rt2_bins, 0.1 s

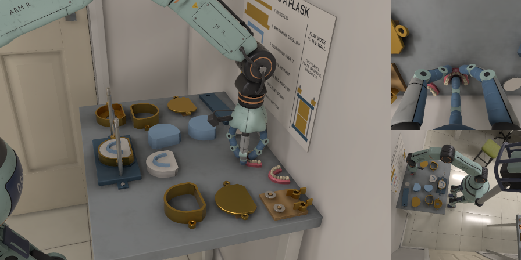R 600 -29 21, 0 0 -100, 49 87 0, 19, tips 0 -17 147, 15 9 146, -16 9 146. Base. Camera 245 -788 605, 24 82 -53, 96 -27 3

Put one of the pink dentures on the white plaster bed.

0 128 128 128 128 128 128 235 128 129 128 128 128 128 130 127 128 128 128 128
